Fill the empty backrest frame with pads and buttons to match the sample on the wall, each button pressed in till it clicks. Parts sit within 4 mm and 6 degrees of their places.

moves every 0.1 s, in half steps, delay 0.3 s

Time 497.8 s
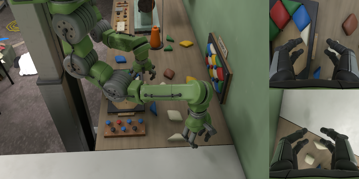C542 R553701399510599496413507452034t518475647i518525647m482525647r482475647e478653432 L505702500502596529599493514069t518543647i518458647m482458647r482542647e453654539

L565500399477470493500
L565500399475470493500
L565500399475470493500
L562502403475470493500
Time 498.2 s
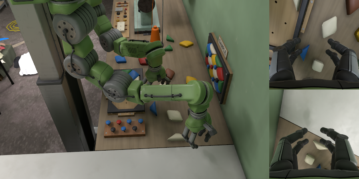C542 R553701399510599496413507452034t518475647i518525647m482525647r482475647e478653432 L520703477504599515592491537074t518545646i518455647m482455647r482545647e467659523

L552510420478476494500
L540516441481482497500
L522520466488488499500
L507522486493494499500
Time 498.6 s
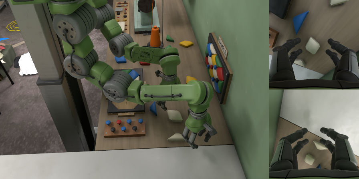C542 R553701399510599496413507452034t518475647i518525647m482525647r482475647e478653432 L534703454506600501581495558074t518545646i518455647m482455647r482545647e480657510

L498516496
L498508501
hold
hold
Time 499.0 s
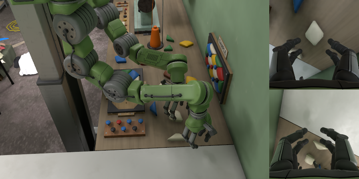C542 R553701399510599496413507452034t518475647i518525647m482525647r482475647e478653432 L540708445506600493575500566074t518545646i518455647m482455647r482545647e484654505

hold
L500502504499498498500
L500506504499496498500
L498512505500496500500
L498518505500496500500
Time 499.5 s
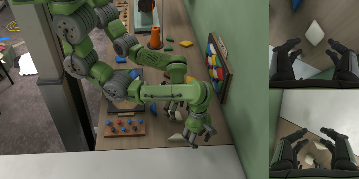C542 R553701399510599496413507452034t518475647i518525647m482525647r482475647e478653432 L541709444507599492575500566074t518545646i518455647m482455647r482545647e484655506

L500528504500496500500
L499534503t500497500i500503500m500503500r500497500
L498526501t500495500i500505500m500505500r500495500
L498516501t500495500
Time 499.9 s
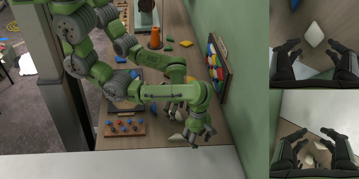C542 R553701399510599496413507452034t518475647i518525647m482525647r482475647e478653432 L541712445507599493573500569074t518545646i518455647m482455647r482545647e484656506

L498506501t500495500i500505500m500505500r500495500
Lt500499500i500502500m500502500r500498500
Lt500495499i500507499m500507499r500493499
L499498503t500494499i500509499m500508499r500492499
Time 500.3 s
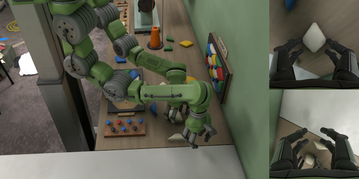C542 R553701399510599496413507452034t518475647i518525647m482525647r482475647e478653432 L541718445507599493572500569066t518541646i518459647m482459647r482541647e484656506

Li500509499m500508499r500492499
Lt500493499i500510499m500506499r500494499
Lt500493500i500509499r500497500
L498488501t500495500i500507499m500500501r500500501
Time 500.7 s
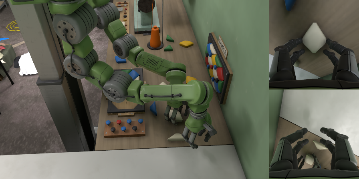C542 R553701399510599496413507452034t518475647i518525647m482525647r482475647e478653432 L541718445507599493572500569061t518538646i518462646m482465646r482535646e483656506

L496474502t500496500i500505500m500497501r500502501
L495454504r500503501
L490438511500502500500t500497500i500504500m500497500r500503500
L466438537500512500500i500504500m500497500r500503500
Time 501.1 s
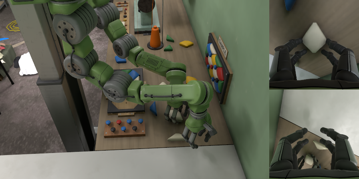C542 R553701399510599496413507452034t518475647i518525647m482525647r482475647e478653432 L541717445507599493572500569060t518538647i518462646m482470645r482530646e483656506

L439446564501522502500
L422468580503528501500r500502500
L415488585503530501500r500501500
L412500589503532501500t500496499i500506499m500501500r500499500
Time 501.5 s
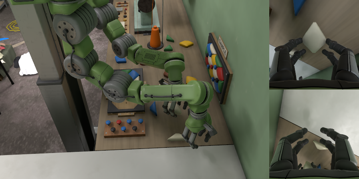C542 R553701399510599497413507452034t518475647i518525647m482525647r482475647e478653432 L538706448508599492575500566061t518538647i518461647m482467646r482533646e481657509

L414502588503532503500t500495500i500508499m500503500r500496500
L414502588502532504500i500509499m500504500
L414502588501530502500t500495499i500507499
L412502589503530501500t500496499i500506499m500500499r500501500
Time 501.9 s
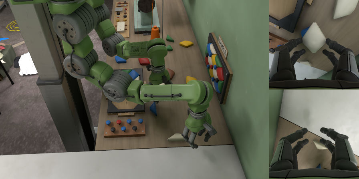C542 R553701399510599496413507452034t518475647i518525647m482525647r482475647e478653432 L520701466506599490588499548061t518538647i518461647m482466646r482535646e466665526

L412500589503532501500i500505500m500498500
L414502588501532502500t500497500i500504500m500497500r500503500
L416506587501530502500
L429512573501526502500t500498500i500504500m500498501r500502500
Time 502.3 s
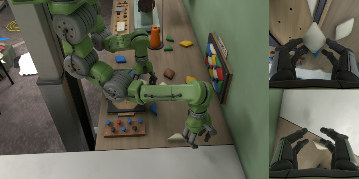C542 R553701399510599497413507452034t518475647i518525647m482525647r482475647e478653432 L501701485504599490596499527060t518538647i518462647m482469646r482531646e449667544

L445518555501520502500
L466524532501512502500
L484524514t500497499i500505499
L495516504t500496499i500507499m500502499r500498500
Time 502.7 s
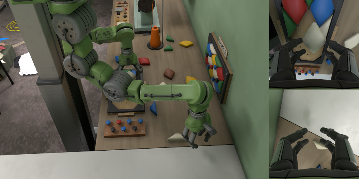C542 R553701399510599496413507452034t518475647i518525647m482525647r482475647e478653432 L484702503501599489600499505061t518538647i518461647m482466646r482534646e431663561

Lt500495500m500503499r500497500
L498502501502500499500i500508499m500504499r500496499
Lt500495500i500507500m500502500r500498500
Lt500496499i500506499m500499500r500501500
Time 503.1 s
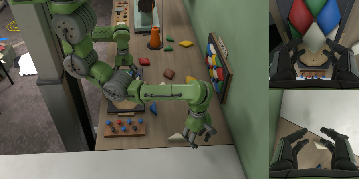C542 R553701399510599496413507452034t518475647i518525647m482525647r482475647e478653432 L480707507500599489600500499061t518538646i518462647m482466647r482534646e425662566

Li500505499
Lt500497499i500504499m500498500r500503500
Lt500497500m500498500
Li500504500
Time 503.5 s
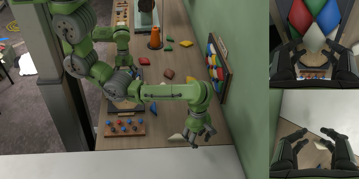C542 R553701399510599496413507452034t518475647i518525647m482525647r482475647e478653432 L480707507500599490600500499060t518538647i518462647m482469646r482531646e426662566

hold
Lt500496500i500506500m500501500r500499500
L497500499t500495499i500507499m500502500r500498500
hold
Lt500496499i500506499m500501500r500499500
Lt500497500i500505500m500499500r500501500
Li500504500
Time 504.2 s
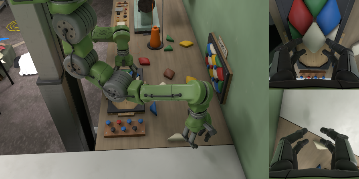C542 R553701399510599496413507452034t518475647i518525647m482525647r482475647e478653432 L480707507500599490600500499061t518538647i518461647m482467646r482533646e426662566

L497504499504500498500t500497500m500498500r500502500
L499512494514500496500t500498500i500504500
L499516492516500497500
L498512496
L498508501t500498500i500502500
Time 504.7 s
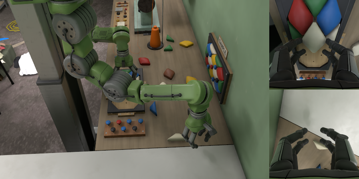C542 R553701399510599496413507452034t518475647i518525647m482525647r482475647e478653432 L480708507501600492600499499061t518538647i518461647m482467646r482534646e427662566

L497506503t500499500i500499500
L499504503t500501500m500499500r500501500
Lt500502500i500498500m500498500r500502500
Lt500503500i500498500m500497500r500503500
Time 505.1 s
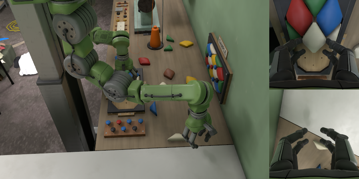C542 R553701399510599496413507452034t518475647i518525647m482525647r482475647e478653432 L480711506502600498600498499062t518538647i518461647m482466646r482534646e431663566

Lt500503500i500497500m500497500r500503500
Lt500501500i500499500m500495501r500505501
hold
Lr500503500
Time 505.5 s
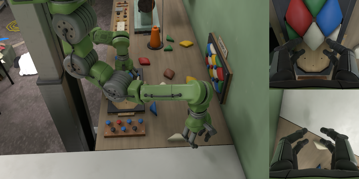C542 R553701399510599496413507452034t518475647i518525647m482525647r482475647e478653432 L480711506502600498600498499066t518541647i518459647m482464646r482536646e430663566

Li500501500m500498500
hold
L498492501500498500500
L503478501500496500500
L516472502501486497500t500505500i500495500m500494500r500506500
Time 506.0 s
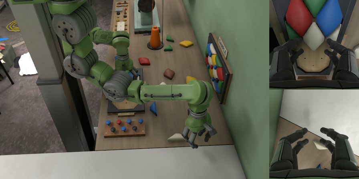C542 R553701399510599496413507452034t518475647i518525647m482525647r482475647e478653432 L480711506502600498600498499067t518541647i518458647m482460647r482540646e430663566

L534474503502470495500t500511500i500489500m500489500r500512500
L552480503501454493500t500516500i500484500m500484500r500516501
L566486506500442491500r500512500
L575490506500438491500
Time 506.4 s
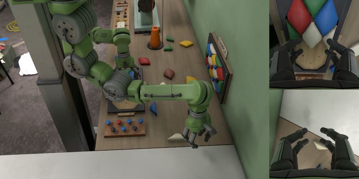C542 R553701399510599496413507452034t518475647i518525647m482525647r482475647e478653432 L483707507503600498600497508072t518544647i518457647m482456647r482543646e431663564

L579492505500438489500
R498498501 L583492505499436487500
L592494505498436486500
L602494503497438484500
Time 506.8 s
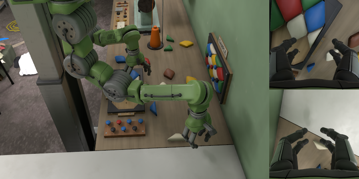C542 R553701399510599496413507452034t518475647i518525647m482525647r482475647e478653432 L498704508509600501587492549099t518558647i518443647m482443647r482557647e435665555

L608494503495438483500
L612496501493438484500
L612500501493438484500
L609502500493438484500
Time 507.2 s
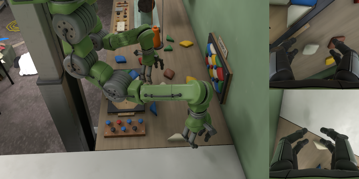C542 R553701399510599496413507452034t518475647i518525647m482525647r482475647e478653432 L520703509517598505552486584100t518558647i518442647m482442647r482557647e446668545

L607504501492438482500
L607506501491440480500
L606508502490442478500
L590508502491450480500
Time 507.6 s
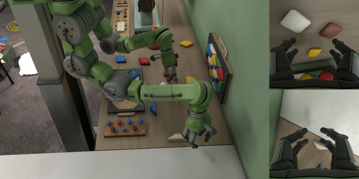C542 R553701399510599496413507452034t518475647i518525647m482525647r482475647e478653432 L545704509524596510505488599100t518558647i518442647m482442647r482557647e463669536

L566508501492464486500
L542508501493476490500
L520508500497488493500
L506508499498496496500
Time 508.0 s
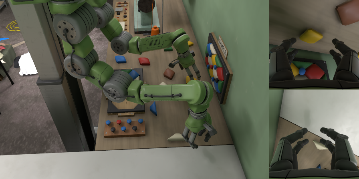C542 R553701399510599496413507452034t518475647i518525647m482525647r482475647e478653432 L567706510531594516464496593100t518558647i518442647m482442647r482557647e478666531

L502504499498498496500
L500502500
hold
hold
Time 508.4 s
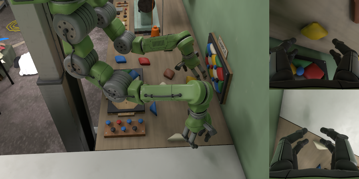C542 R553701399510599496413507452034t518475647i518525647m482525647r482475647e478653432 L572707510533593517455500589100t518558647i518442647m482442647r482557647e482665529

hold
L496502502500502500500
L499506503500506500500
L499512503500506500500
L498520501500504500500
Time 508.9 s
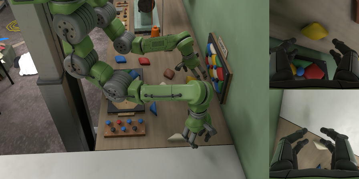C542 R553701399510599496413507452034t518475647i518525647m482525647r482475647e478653432 L572708509534593517455500590100t518558647i518442647m482442647r482557647e481665529

L498528501
L499532503500502500500t500495500i500501500m500502500r500497500
L497528503t500493500i500504500m500504500r500495500
L496518502m500504500r500495500
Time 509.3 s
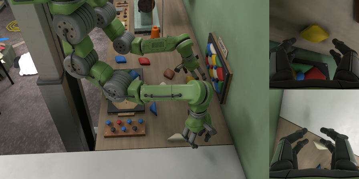C542 R553701399510599496413507452034t518475647i518525647m482525647r482475647e478653432 L572712509534593516459500591100t518558647i518442647m482442647r482557647e481666530

L498508501t500498500m500504500r500495500
Li500504500m500505500r500496500
Lt500500499
Lt500498500i500504500
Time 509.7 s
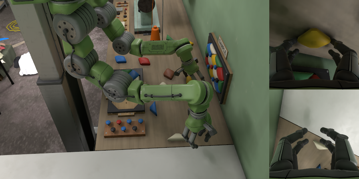C542 R553701399510599496413507452034t518475647i518525647m482525647r482475647e478653432 L572717510534593516459499591090t518552647i518446647m482446647r482553647e480667530

Lt500501500i500501500r500498500
Lt500497500i500506500m500506500r500493500
Lt500496500i500508500m500508500r500491500
L498490501t500493500i500509500m500509500r500491500
L496480502t500492500i500510500m500507500r500493500
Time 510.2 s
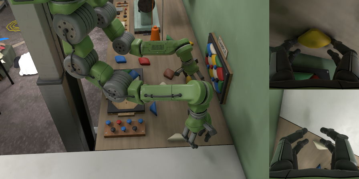C542 R553701399510599496413507452034t518475647i518525647m482525647r482475647e478653432 L572717510534593516459500591089t518552647i518448647m482450647r482549647e480667530

L489464500t500494500i500508500m500503500r500497500
L478452499500502500500t500495500i500507500m500499500r500501500
L443452495500508500500t500496500i500506500m500497500r500503500
L406460489500512500500i500505500
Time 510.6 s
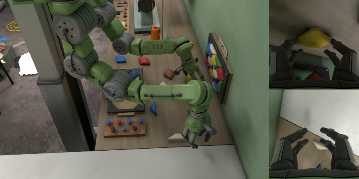C542 R553701399510599496413507452034t518475647i518525647m482525647r482475647e478653432 L572714510534593516459500591086t518551647i518449647m482459647r482539647e480666530

L384474485500512500500t500497500i500504500m500497500r500503500
L375484485501514502500
L374488486501514502500i500504500m500498500r500502500
L375490485502514499500t500498500
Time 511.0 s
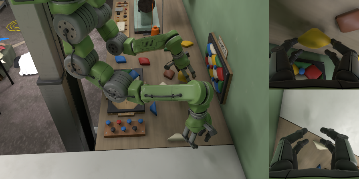C542 R553701399509599497413507452034t518475647i518525647m482525647r482475647e478653432 L557705507536592513465500594087t518551646i518449647m482457647r482541647e471669533

L375494485504516498500
L374496486504516498500m500499500r500501500
L374502486503518501500
L379510488500520504500i500503500
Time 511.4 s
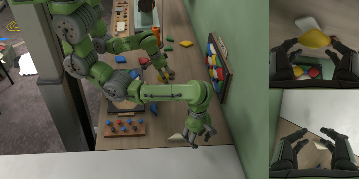C542 R553701399510599496413507452034t518475647i518525647m482525647r482475647e478653432 L530702504538592510476500597087t518551646i518449646m482456647r482543647e452672542

L396512491498522505500m500499500
L418512492498522505500
L446514496497516503500
L466514497499508503500
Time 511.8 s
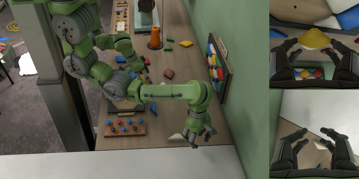C542 R553701399510599496413507452034t518475647i518525647m482525647r482475647e478653432 L504703500539592505490499599087t518551646i518448646m482455647r482544647e440670557

L484508498499504503500
L493504499
L496502502
hold
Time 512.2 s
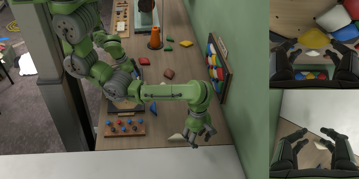C542 R553701399510599496413507452034t518475647i518525647m482525647r482475647e478653432 L493706499538593500500499600087t518551646i518448646m482455647r482544647e439668566

hold
hold
L497508499499502503500
L498516496500502504500
L497518497
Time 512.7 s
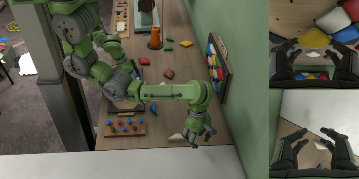C542 R553701399510599496413507452034t518475647i518525647m482525647r482475647e478653432 L493706499537593500501500600087t518551646i518448646m482455647r482544647e438668567

L498516501
L499510503
L500502504
hold
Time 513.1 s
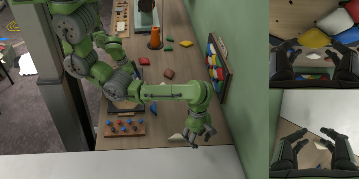C542 R553701399510599496413507452034t518475647i518525647m482525647r482475647e478653432 L493709499535594500501500600087t518551646i518448646m482455647r482544647e438669566

Lt500498500i500503500
Lt500499500i500501500
Lt500501500i500499500
Lt500502500i500499500m500498500r500502500
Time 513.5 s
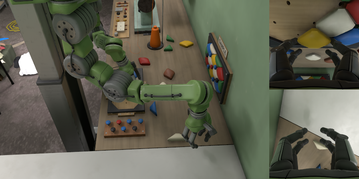C542 R553701399510599496413507452034t518475647i518525647m482525647r482475647e478653432 L493710499535594499501500600087t518551646i518448646m482455647r482544647e438669567

L498500501t500502500i500498500m500497500r500503500
Lt500503500i500497500m500496500r500504500
Lt500503500i500496500m500493500r500508500
Lt500501500i500498500r500508500
Li500501500
